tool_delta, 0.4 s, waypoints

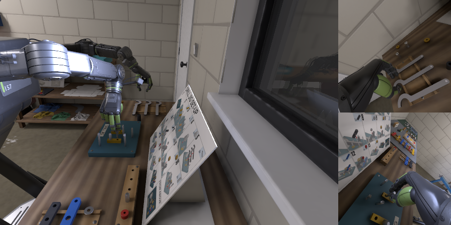R -190 387 655, 0 100 1, 5 1 -100, 3, tips 14 37 124, 24 54 125, 6 57 126, -10 43 56, -22 42 51. L -132 354 1056, 0 100 0, -100 0 -6, 26, tips 15 -26 124, 24 -67 126, 6 -68 126, -10 -40 66, -21 -39 60. Base. Camera 478, 2 43 90, 100 -6 0

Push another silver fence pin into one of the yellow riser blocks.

R501501503496497500497t499508498i500499500m500493498r500499501l500500500 L500500500500500500501t500500500i500500500m501500500r500500499l501500500 B500500500
